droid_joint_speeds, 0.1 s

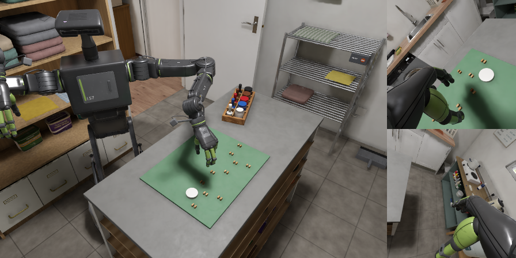R joints 125 64 -80 114 -88 98 -130, 412 -271 380, 0 0 -100, 100 0 0, 96, tips 15 -12 123, 21 106 124, 4 106 125, -13 107 122, -28 104 102. L joints 101 66 -105 103 61 -63 60, 537 360 129, 0 0 -100, -97 -26 0, 67, tips 15 -6 124, 24 -88 126, 7 -87 126, -10 -40 66, -21 -39 60. Torso joints 422. Base. Camera 1272 53 908, -74 26 -62, 34 94 0

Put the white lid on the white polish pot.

[0.00, 0.00, 0.00, 0.00, 0.00, 0.00, 0.00, 0.00, 0.000, 0.000, 0.000, 0.000, 0.000, 0.000, 0.000, 0.000, 0.000, 0.000, 0.000, 0.000, 0.000, 0.000, 0.000, -0.24, -0.70, 0.06, -0.55, -0.07, 0.05, 0.23, 0.31, 0.000, 0.000, 0.000, 0.000, 0.000, 0.000, 0.000, 0.000, 0.000, 0.000, 0.000, 0.000, 0.000, 0.000, 0.000, 0.000, 0.000, 0.000, 0.00]
